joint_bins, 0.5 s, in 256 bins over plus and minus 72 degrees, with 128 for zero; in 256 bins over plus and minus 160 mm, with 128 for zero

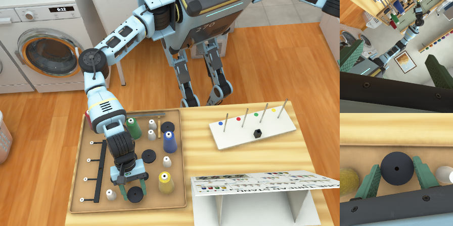R joints 113 72 -97 73 -96 48 15, 598 -612 48, 48 -11 -87, -19 -98 2, 57. L joints 116 28 -57 41 135 -104 51, 616 184 317, -27 -89 -38, 50 -46 73, 110. Torso joints 382. Base. Camera 954 -587 1008, -52 20 -83, 44 89 -6

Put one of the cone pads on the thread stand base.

139 133 135 141 123 147 135 110 128 128 128 128 128 128 128 255 128 128 128 128
